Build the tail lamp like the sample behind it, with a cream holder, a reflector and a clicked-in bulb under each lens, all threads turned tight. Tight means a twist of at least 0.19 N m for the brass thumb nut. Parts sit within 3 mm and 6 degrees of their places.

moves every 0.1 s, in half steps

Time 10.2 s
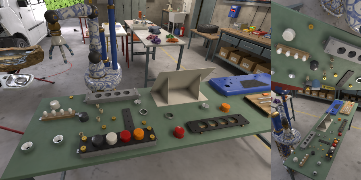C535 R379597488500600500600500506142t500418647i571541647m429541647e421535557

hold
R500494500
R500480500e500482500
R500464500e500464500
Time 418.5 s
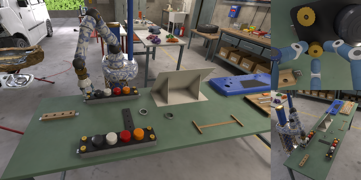C535 R419658460505600503590497457029t500477647i520511647m481511646e433536512

R499500501494390497500
R500500500494388497500
R500500500496390496500
R500500500496390496500
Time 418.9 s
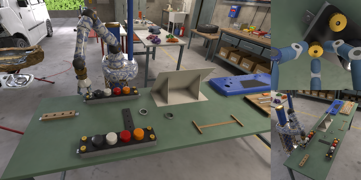C535 R419658460505600503593494536029t500477647i520511647m481511646e426537515

R501502501496390496500
R501504501496388496500
R500506500496396496500t500504500i497499500m502499501
R499508501497434497500t500506500i495498500m504498501
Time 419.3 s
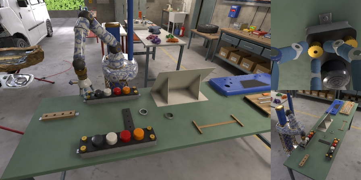C535 R419658460505600504538494592028t500478647i519511647m481511647e419540517

R500506500t500506500i495497500m504498500e480510506
Rt500501500i495497500m506497500
Rt500500499i499499499m506497499
Rt500505498i496497498m504498498
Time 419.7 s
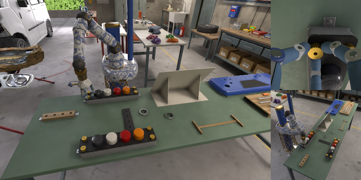C535 R419659460505600504529495596021t500481647i516509648m485509648e416541518

Rt500510496i490495495m508495495
R500500500500508500500t500511496i488494494m509495494
R500500500501548501500
R500500500503592503500m509494495
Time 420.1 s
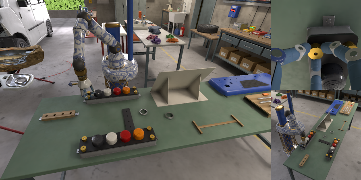C535 R419659460505600503542495591019t500483647i516509647m485509646e418541517

R500500500504614504500m510493495
R500498500506618503500t500510496i487493494m511492494
R500498500506618503500t500511495i486492493m512491493
R500498500507620504500t500512495i485491492m513491493
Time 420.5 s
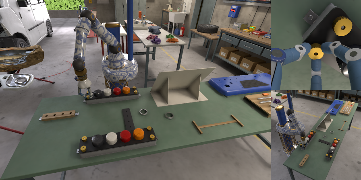C535 R419659460506600503596494528018t500483647i516509647m485509646e425538514

R500498500506620506500
R500498500506620506500i485492492
R500498500504618504500m512490493
R500498500506618503500
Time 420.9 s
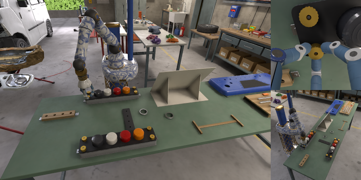C535 R419659460505600503583498444018t500483647i516509647m486509646e432537511

R500498500506620503500
R500498500506618503500
R500498500504618504500
R501498501504618504500
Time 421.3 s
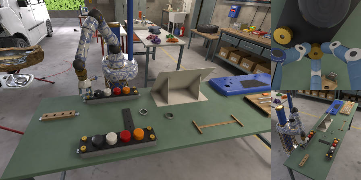C535 R419659460505600503510502401018t500483647i516509647m486509646e439537508

R501498501506618503500
R500498500506620503500
R500498500506620503500
R501496501506618503500
